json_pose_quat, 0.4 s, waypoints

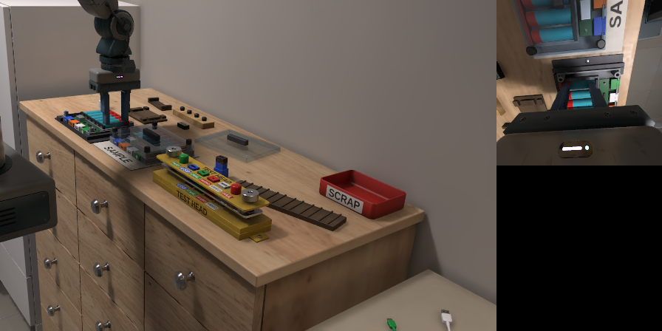R 478 226 937, 0 0 -100, -100 7 0, 38. Base. Camera -175 -922 1336, 65 67 -36, 74 -67 7
{"arm": {"position": [0.478, 0.226, 0.937], "rotation": [0.002, -0.683, 0.730, 0.001], "gripper": 0.038}, "base": [0.000, 0.000, 0.000]}

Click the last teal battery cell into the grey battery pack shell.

{"arm": {"position": [0.479, 0.226, 0.948], "rotation": [0.001, -0.683, 0.730, -0.001]}}
